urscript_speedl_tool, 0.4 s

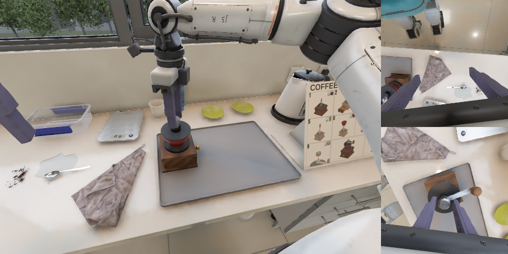R -48 281 377, 0 100 0, 27 0 96, 42. L -291 135 125, 0 100 0, -91 0 -41, 128. Base. Camera 466, 0 64 77, 100 0 0

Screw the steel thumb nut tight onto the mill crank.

speedl(in_tool([0.000, 0.001, -0.001, 0.01, 0.00, -2.08]), a=5) # right
rq_move(171) # right
speedl(in_tool([0.000, 0.000, 0.000, 0.00, 0.00, 0.00]), a=5) # left
rq_move(0) # left
set_base([0.000, 0.000, 0.000])
